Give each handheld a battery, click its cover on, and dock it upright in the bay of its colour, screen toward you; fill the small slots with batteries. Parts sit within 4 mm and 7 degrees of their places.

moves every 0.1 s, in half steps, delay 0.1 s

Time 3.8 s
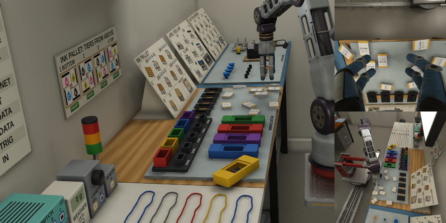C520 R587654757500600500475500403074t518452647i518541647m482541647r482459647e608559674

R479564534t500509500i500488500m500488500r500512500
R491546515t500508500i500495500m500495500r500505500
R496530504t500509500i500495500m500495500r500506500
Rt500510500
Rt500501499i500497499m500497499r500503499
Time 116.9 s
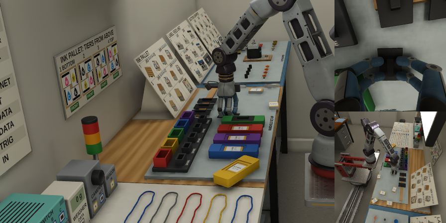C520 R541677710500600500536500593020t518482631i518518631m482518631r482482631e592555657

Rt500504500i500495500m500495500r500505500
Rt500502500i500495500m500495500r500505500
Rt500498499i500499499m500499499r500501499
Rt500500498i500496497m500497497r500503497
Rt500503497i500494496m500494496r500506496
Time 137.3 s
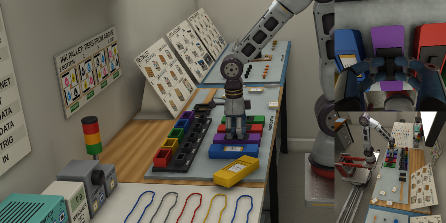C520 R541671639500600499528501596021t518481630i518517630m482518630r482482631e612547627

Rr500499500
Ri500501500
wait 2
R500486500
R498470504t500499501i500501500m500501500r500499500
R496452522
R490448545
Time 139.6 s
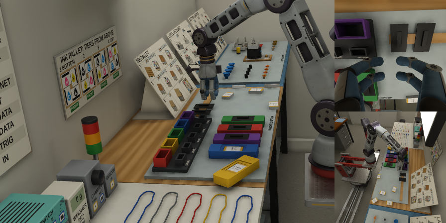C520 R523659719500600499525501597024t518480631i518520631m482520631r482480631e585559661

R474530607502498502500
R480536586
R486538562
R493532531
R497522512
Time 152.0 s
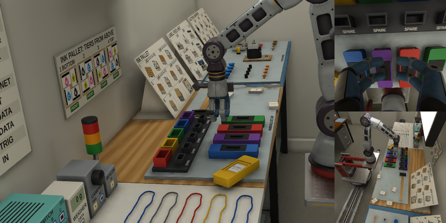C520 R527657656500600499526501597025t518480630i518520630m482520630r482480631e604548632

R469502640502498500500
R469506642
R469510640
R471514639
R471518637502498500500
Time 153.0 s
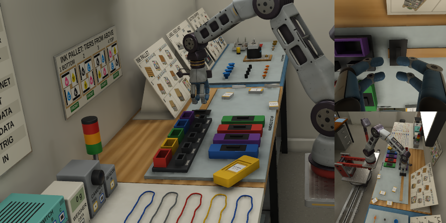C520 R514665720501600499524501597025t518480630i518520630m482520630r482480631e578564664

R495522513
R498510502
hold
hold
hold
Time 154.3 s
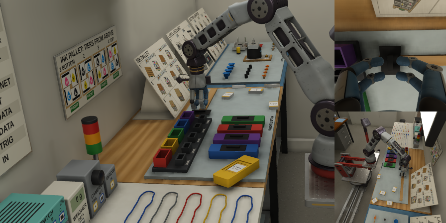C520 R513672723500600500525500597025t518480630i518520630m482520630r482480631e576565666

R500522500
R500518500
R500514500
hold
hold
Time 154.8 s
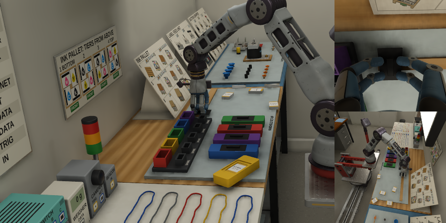C520 R513676723500600500525500597025t518480630i518520630m482520630r482480631e575566667

R500500500
Rt500504500i500497500m500497500r500504500
Rt500505500i500495500m500495500r500505500
Rt500505500r500505500
Rt500503500i500495500m500495500r500505500
Rt500502500i500495500m500495500r500505500
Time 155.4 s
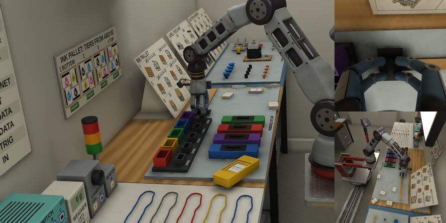C520 R513676723500600501525500597015t518485630i518516630m482516630r482485631e575566667

Rt500502500i500495500m500495500
Rt500503500i500499500m500500499r500500499
Rt500500499i500498498m500497498r500503498
Rt500502497i500495496m500494496r500507496
Rt500504497i500491495m500491495r500510495
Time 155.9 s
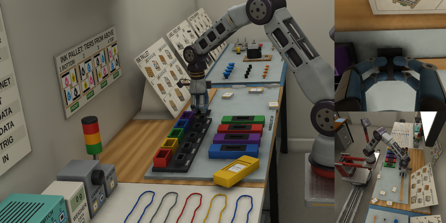C520 R513676723500600501525500597012t518486631i518514631m482514630r482487631e575566667

Ri500492496m500492496
Ri500493497r500508496
hold
Rt500503498
hold
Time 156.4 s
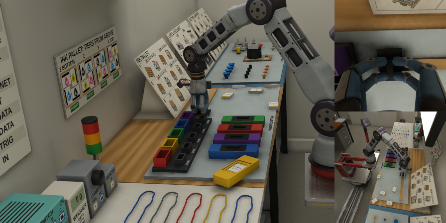C520 R513676723500600501525500597010t518486630i518512630m482513630r482488630e575566667

R500498500
R500484500
R501466494500498500500
R505444471500490500500
R508430441500480498500
R513432406500472500500
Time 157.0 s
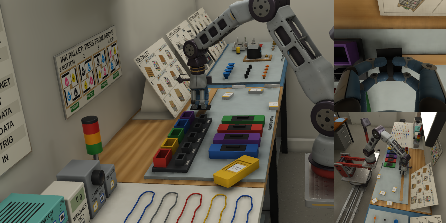C520 R514666717500600501519499598010t518486630i518512630m482513630r482488630e579562661

R517448380498468500500
R521466363498466498500
R521476359500466498500
R522484357500466498500
R520488357498468500500
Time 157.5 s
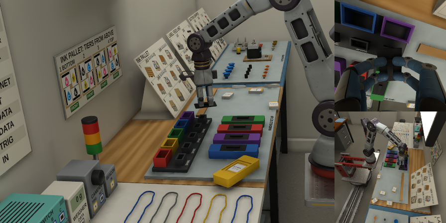C520 R519657684500600501490499600010t518486630i518512630m482513630r482488630e593552642

R520494357498468500500
R522496357498470500500
R522500355498470498500
R520502355498470498500
R520506357498470498500
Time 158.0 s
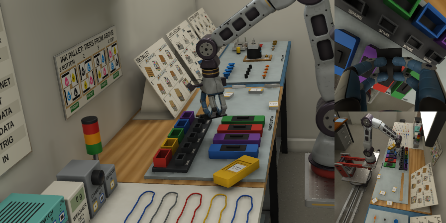C520 R524656648500600501464499593010t518486630i518512630m482513630r482488630e605548629

R520506357498470500500
R520510357498470500500
R520512355498472500500
R520516357498472498500
R518518358498472498500
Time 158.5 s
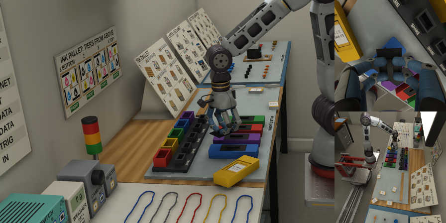C520 R529658613500600501442499581010t518486630i518512630m482513630r482488630e610547624

R519526362498472498500
R518532370498474500500
R514536396496484500500
R509536427
R504530459498498498500
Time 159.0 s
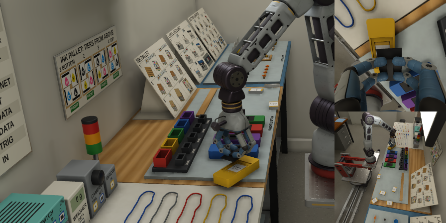C520 R534666584500600501429499570010t518486630i518512630m482513630r482488630e603548617

R500522482
hold
R500504498
hold
hold
hold
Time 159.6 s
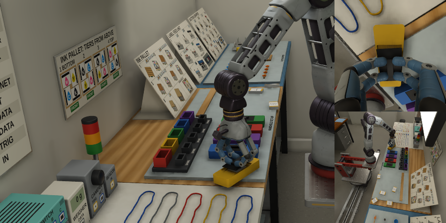C520 R534669582501600500428500570010t518486630i518512630m482513630r482488630e601549615

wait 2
R498502498500502502500
R496502496500504502500
R496504496500506500500
R498504496
R500506498500502500500
R500508498
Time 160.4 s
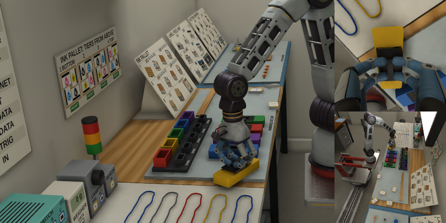C520 R533670581500600501430500572010t518486630i518512630m482513630r482488630e600549615

R500510500
R500510500
R500510500
R500514500
R500516500i500494498r500509496
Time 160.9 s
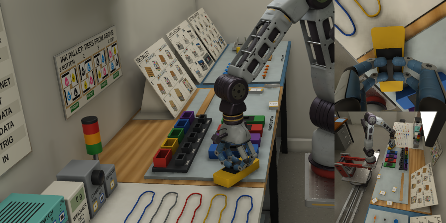C520 R533671581500600500431500572010t518486629i518512629m482513629r482488630e599550614

R500520500
R500522500
hold
R500514500500500500500
R500506500
R500498500
R500492500i500493497m500492497r500508497
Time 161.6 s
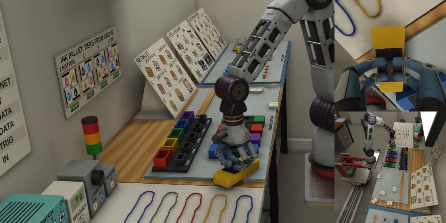C520 R533672581500600500431500572010t518486629i518512629m482513629r482488629e599550614

R500490500
R500490500
hold
hold
hold
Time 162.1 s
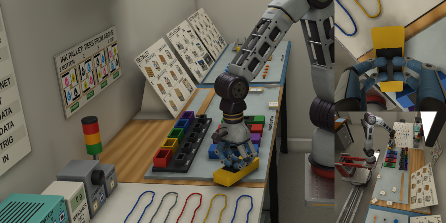C520 R533670581500600500431500572010t518486629i518512630m482513630r482488630e600549615

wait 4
R500504500
R500506500i500495497m500494497r500506496
R500506500t500501500i500498499m500498499r500502499
Rt500499500i500501500m500501500r500499500
hold
Rt500499500i500501500m500501500r500499500
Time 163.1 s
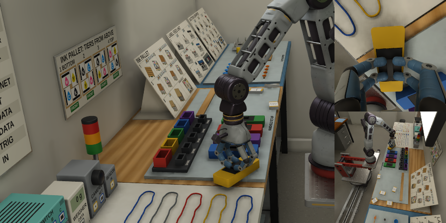C520 R533671581500600500431500572013t518485630i518513630m482515630r482486631e599549614

Rt500499500i500501500m500501500
Rt500497500i500503500m500503500r500497500
Rt500496500i500504500m500504500r500496500
Rt500497500m500503500
Ri500503500r500497500
hold
Rt500500501
hold
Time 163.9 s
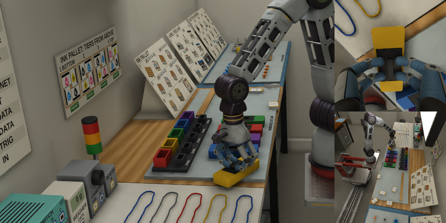C520 R533671581500600500431500572022t518481631i518519630m482519630r482481631e599549614

hold
R500492500
R500484500
R500480500
R500482500
R500488500
hold
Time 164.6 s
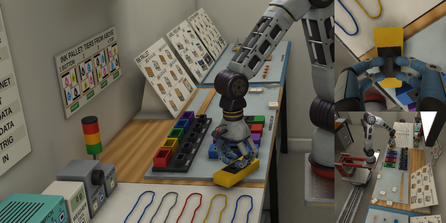C520 R533668581500600500431500572022t518481631i518519630m482519630r482481631e602549616

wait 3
Rt500494506i500507506m500507506r500493506
Rt500479514i500523515m500523515r500477515
Rt500459517i500543517m500543517r500457517
Rt500454510i500547510m500547510r500453510
hold
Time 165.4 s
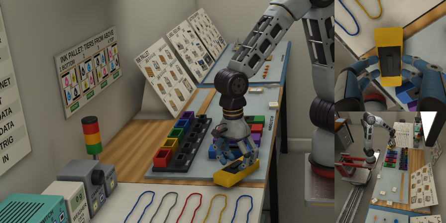C520 R533667581500600500431500572081t518452648i518549648m482549648r482451648e602549616

Rt500483498i500517498m500517498r500483498
hold
Rr500498499
R500498500t500504500i500499500m500499500r500501500
R499486506500504500500t500508500i500495500m500495500r500505500
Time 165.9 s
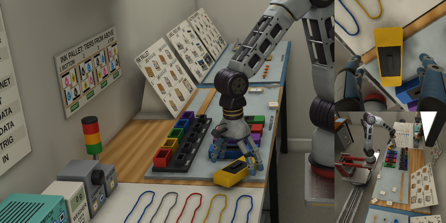C520 R533667581500600500431500572126t518427647i518573647m482573647r482426647e602549616

R497474514500510500500t500510500i500491500m500492500r500508500
R498464538500520500500t500510499i500490499m500490499r500510499
R496462563500530500500t500508499i500490499m500490499r500510499
R494464585500538500500t500506499i500490499m500490499r500510499
R493472597500540500500t500504500i500489500m500490500r500510500
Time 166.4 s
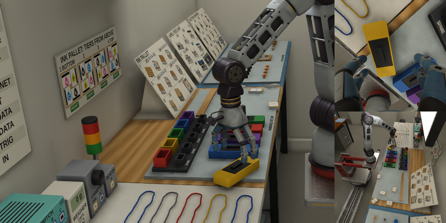C520 R532659593500600500446500584101t518442646i518559646m482559646r482441646e608547621

R492480605500540500500t500504500i500489500m500489500r500511500
R493484611502540500500t500506500i500488500m500488500r500511500
R491490615502540500500t500507500i500494500m500489500r500511500
R491492617502540500500t500508500i500494500m500495500r500505500
R489496618502540500500t500508500i500496500m500496500r500505500
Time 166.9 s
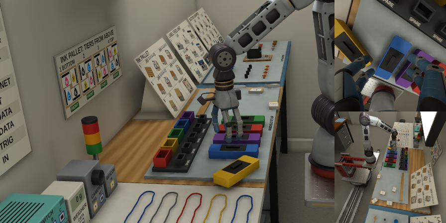C520 R530655620500600499478501598079t518451646i518546646m482544646r482456646e613547625

R489498618502540500500t500498500i500497500r500502500
R489502618502540500500t500501500i500492500m500491500r500509500
R491504617502538500500t500499500i500499500m500499500r500501500
R491510617502538500500t500504500
R491518613502536500500t500501500i500501500m500502500r500498500
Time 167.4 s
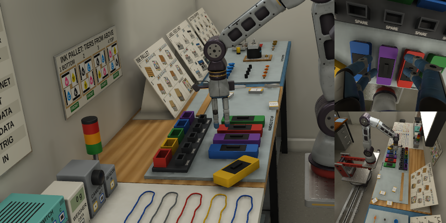C520 R528656650500600499512501599071t518453647i518540646m482540646r482460646e609547629

R491528593502526500500t500505500i500501500m500502500r500498500
R495532569504514500500
R496526539504506500500
R498518516
R498510504
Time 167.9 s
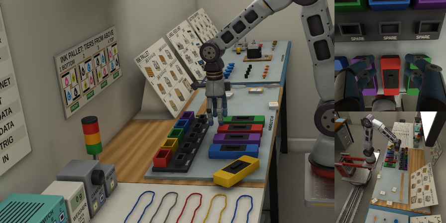C520 R527662665500600500525500597067t518458647i518541646m482542646r482458646e601549634

hold
hold
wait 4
R500504498
R500510498
R500518498
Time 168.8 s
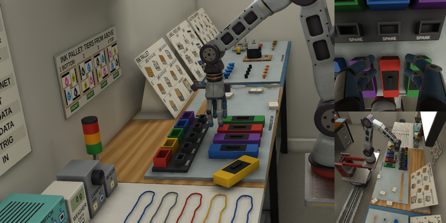C520 R527663665500600500525500597067t518458647i518541646m482542646r482458646e600549634

R498522500
R498526500
R500526500
R500526498500498500500
R500524500
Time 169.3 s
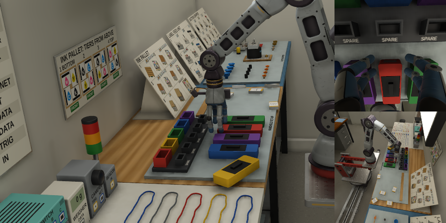C520 R527669665500600500525500597067t518458647i518541646m482542646r482458646e597550636

R500520500
R502514500
hold
R500504500
hold
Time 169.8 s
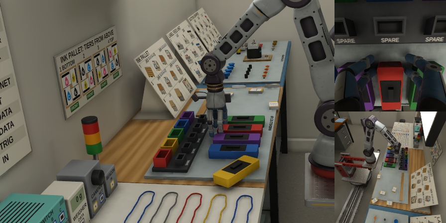C520 R527672665500600500524500597067t518458647i518541646m482542646r482458646e595550637

Rt500504500i500496500m500496500r500504500
Rt500505500i500495500m500495500r500505500
Rt500505500m500495500
Rt500505500i500495500m500495500r500505500
Rt500505500i500496500m500495500r500505500
Rt500502500
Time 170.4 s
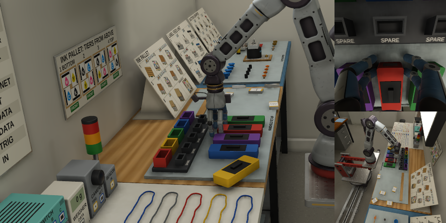C520 R527673665500600500524500597055t518464647i518536646m482537647r482463646e595550637

Rt500504499i500492499m500491499r500509499
Rt500504499i500492499m500490499r500510499
Rm500490498
Rt500499501i500504501m500497500r500503500
Rr500504500
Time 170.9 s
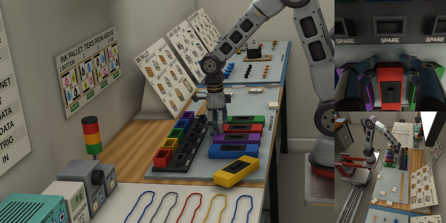C520 R527673665500600500524500597042t518470646i518527645m482536647r482464647e595550637

Rm500496500r500505500
Rt500499500m500495500r500506500
Rm500494500
Rm500494499r500507499
Rm500493499r500508499
R500500500
R500496500m500492499r500509499
R502484500
R506466497m500491499r500510499
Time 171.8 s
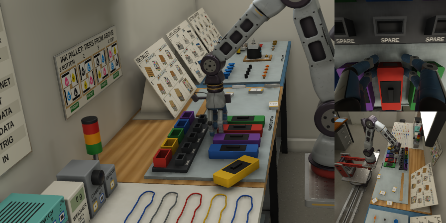C520 R527672665500600500524500597050t518467647i518533647m482536647r482464647e596550636

R516440496r500510498
R527420493500500498500m500490498r500511498
R541412490497500494500m500489498r500511498
R553418487497500490500r500512498
R565426484497500488500m500488498
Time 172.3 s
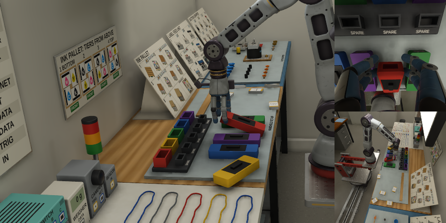C520 R533655663502600500524500597050t518467647i518533647m482536647r482464647e611547630

R575436481497500488500
R582450480497500488500m500487497r500513497
R586462480497500488500
R588476477497500488500m500486497r500514497
R582486478
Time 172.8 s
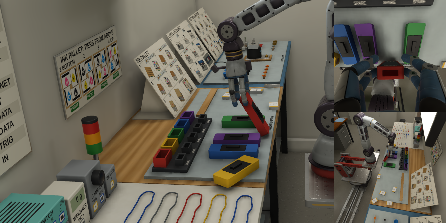C520 R553642658510599497524500597050t518467647i518533647m482536647r482465647e629547622

R565494484m500485497r500515497
R541494490
R518484496500500496500m500484497
R497466494500492498500r500516497
R477450488500464500500m500483497
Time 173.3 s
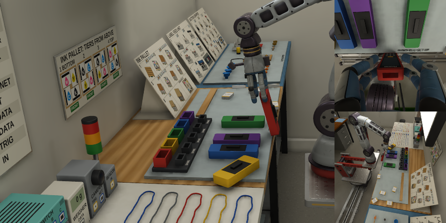C520 R565639655513599497524500597050t518467647i518533647m482536647r482465647e638548618

R458442478500434502500r500517497
R438448466498412502500m500482497
R428456457498402504500r500518496
R419464453496398504500m500481496
R417468452496398504500
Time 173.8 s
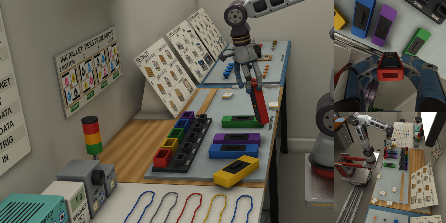C520 R551627648510599505460500592050t518467647i518533647m482535647r482465647e635547623

R413476450496398502500m500481496r500519496
R413478448496398502500m500480496
R408482446494398503500r500520496
R408484446494398503500m500480495
R406486445494398501500m500479495r500520495
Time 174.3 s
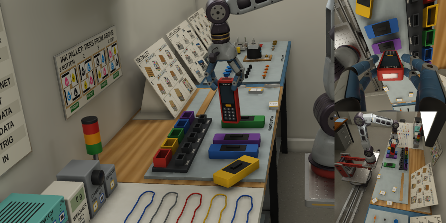C520 R529621635502600507404500527050t518467647i518533647m482535647r482465647e620546626

R404488445494398501500r500521495
R402492443494398501500
R404494445494398501500m500478495r500522495
R402498443496398498500
R402502443496400498500
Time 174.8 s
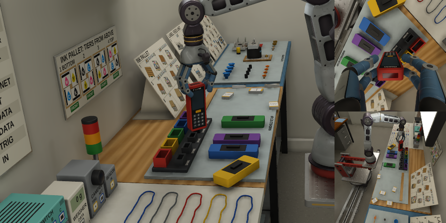C520 R505619621499600503418500442050t518467647i518533647m482535647r482465647e597549624

R404510443498402496500m500477494r500523494
R413516450498414498500
R430526461498442498500r500524494
R453528472498470500500m500476494
R474524484
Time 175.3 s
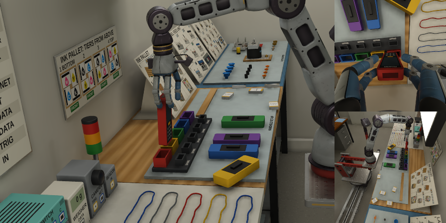C520 R484623608501600500474500404050t518467647i518533647m482535647r482465647e576557620

R491512495r500525494
R498504500m500475493
hold
Rm500474493r500526493
hold
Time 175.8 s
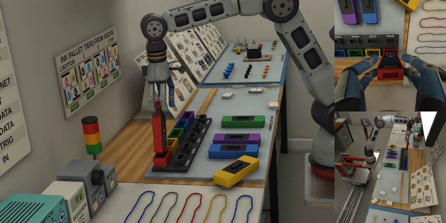C520 R481626607500600500476500403050t518467647i518533647m482535647r482465647e575557619

hold
Rr500527493
Rm500473493
hold
Rm500473492r500528492
Rm500472492
Rr500529492
hold
Rm500471492
Rr500530492
hold
R502500500m500471491
R504504498m500470491r500530491
R504504496r500531491
R504506496500502500500
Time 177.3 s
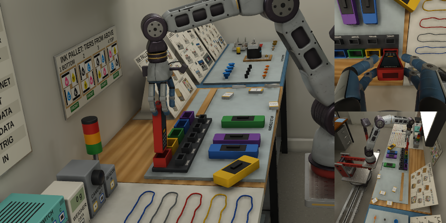C520 R482627607500600500476500403050t518467647i518533647m482535647r482465647e575557619

R502506498m500469491
R502508500r500532491
R500510500m500469490
R498512500m500468490r500532490
R496514500
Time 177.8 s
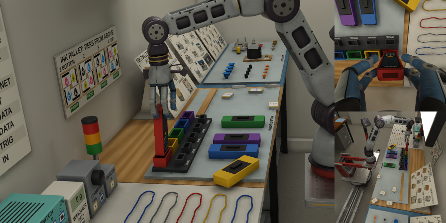C520 R482629606500600500475500403050t518467647i518533647m482535647r482465647e575557619

R494516503r500533490
R490520503
R488522503m500467490
R492522501
R496518500m500467489r500534489
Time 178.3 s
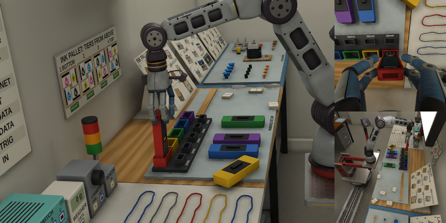C520 R480634607501600500475500403050t518467647i518533647m482535647r482465647e573559619

R498514500m500466489
R500510500t500499500i500501500m500467489r500533489
R500506500t500495500i500505500m500470491r500530491
Rt500492500i500508500m500474492r500526492
Rt500492500i500508500m500476493r500524493
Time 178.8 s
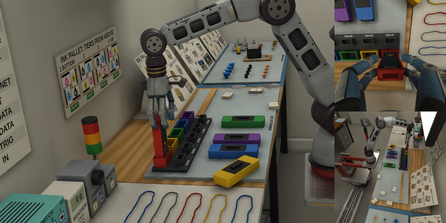C520 R480638607501600500475500403055t518464647i518535647m482535647r482465647e572559619

Rm500478493r500523493
Rm500479494r500522494
Rm500480494r500520494
Rm500481495r500519495
Rm500482495r500518495
Rm500483496r500517496
Rm500484497r500515497
Rm500486497r500514497
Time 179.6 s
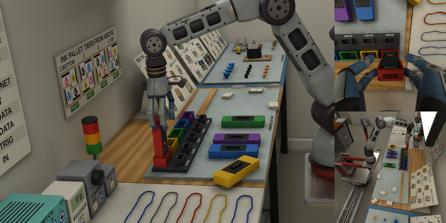C520 R480638607501600500475500403068t518458647i518542647m482536646r482464646e572559619

Rm500487497r500513497
Rm500488498r500512498
Rm500489498r500511498
Rm500490499r500509499
Rm500491499r500508499
Rm500493499r500507499
Rm500494499r500506499
Rm500495499r500505499
Rm500496500r500504500
Rm500497500r500503500
Rm500498500r500502500
Rm500499500r500501500
Rm500500499r500499500
Rm500501500
Rm500501500r500498500
Rm500502500r500497500
Rm500503500r500496500
Rm500504500
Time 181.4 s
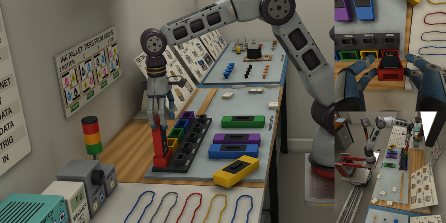C520 R480637607500600500475500403068t518458647i518542647m482538646r482461646e572559619

hold
hold
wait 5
R500486500
R500472500
R502454502
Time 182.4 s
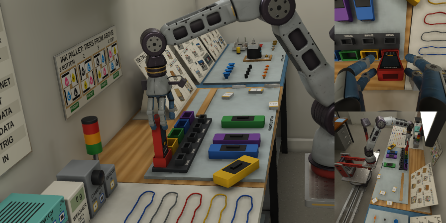C520 R480636607500600500475500403068t518458647i518542647m482542646r482459646e573559619

R502448504500504500500
R507454511500520500500
R514468521502542500500
R526478540502568500500
R537486555500586500500
